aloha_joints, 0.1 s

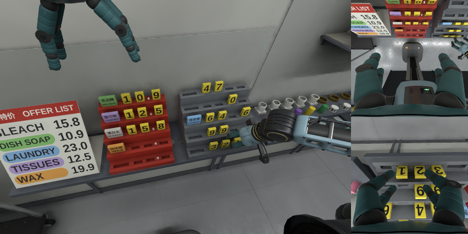R joints 43 92 -66 134 56 -57 -37, 403 -328 905, 39 1 -92, 0 100 1, 59, tips 18 -38 131, 19 37 131, -19 38 131, -19 -38 131. L joints 153 14 -123 77 -30 97 -42, 418 67 1290, 0 0 -100, 0 -100 0, 112, tips 19 66 131, 19 -66 131, -19 -66 131, -19 66 131. Torso joints 724. Base. Head -11 49. Camera 129 -17 1421, 65 -13 -75, -20 -98 0
[2.673, 0.253, -2.146, 1.352, -0.529, 1.700, -0.728, 1.00, 0.019, 0.066, 0.131, 0.019, -0.066, 0.131, -0.019, -0.066, 0.131, -0.019, 0.066, 0.131, 0.756, 1.604, -1.161, 2.334, 0.969, -0.990, -0.650, 0.53, 0.018, -0.038, 0.131, 0.019, 0.037, 0.131, -0.019, 0.038, 0.131, -0.019, -0.038, 0.131, 0.724, 0.000, 0.000, 0.000, -0.201, 0.849]

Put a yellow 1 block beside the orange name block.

[2.672, 0.252, -2.147, 1.350, -0.529, 1.700, -0.730, 1.00, 0.019, 0.066, 0.131, 0.019, -0.066, 0.131, -0.019, -0.066, 0.131, -0.019, 0.066, 0.131, 0.716, 1.632, -1.191, 2.235, 0.981, -0.873, -0.733, 0.53, 0.018, -0.038, 0.131, 0.019, 0.038, 0.131, -0.019, 0.038, 0.131, -0.019, -0.038, 0.131, 0.723, 0.000, 0.000, 0.000, -0.200, 0.847]
